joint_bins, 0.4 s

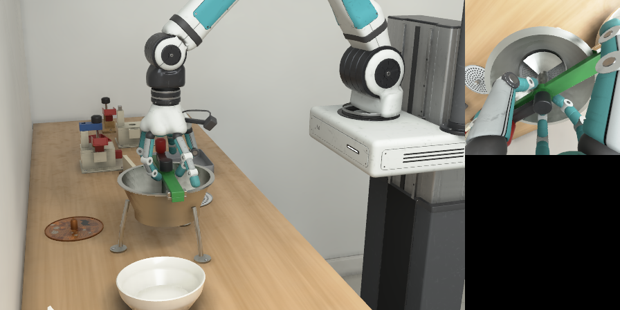R joints -6 22 111 -1 46 7, 557 50 167, 2 -1 -100, 100 0 2, 35, tips 0 -26 146, 112 -36 129, 14 20 145, -15 20 146, -108 -35 132. Torso joints 748. Camera 768 1230 588, -28 -91 -31, -96 29 1

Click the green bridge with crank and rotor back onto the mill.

128 113 121 128 150 127 99 128 122 129 129 127 128 133 136 129 124 136 129 127 127 128 128
